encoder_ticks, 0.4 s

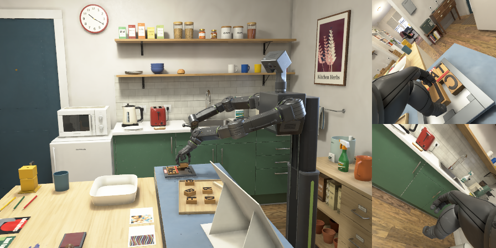R joints 80 66 -109 57 56 -75 111, 455 -682 93, -4 -13 -99, -25 -96 14, 38, tips 13 14 104, 20 64 105, 5 64 105, -9 34 55, -18 33 50. L joints 71 -7 -93 51 39 -63 72, 619 -99 60, 0 2 -100, -100 1 0, 45, tips 13 -10 105, 20 -67 105, 5 -67 105, -9 -36 47, -18 -35 43. Torso joints 810. Base. Camera 877 1715 610, -15 -98 -16, -99 15 -1
2963,2801,806,2696,2680,1198,3308,38,13,14,104,20,64,105,5,64,105,-9,34,55,-18,33,50,2852,1969,987,2630,2491,1336,2867,45,13,-10,105,20,-67,105,5,-67,105,-9,-36,47,-18,-35,43,810,0,0,2048

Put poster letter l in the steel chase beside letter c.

2963,2801,806,2697,2680,1198,3309,38,13,13,105,20,64,105,5,64,105,-9,34,55,-18,33,50,2819,1922,981,2531,2479,1382,2846,29,14,-33,101,19,-56,104,5,-56,102,-9,-36,47,-18,-35,43,810,0,0,2048
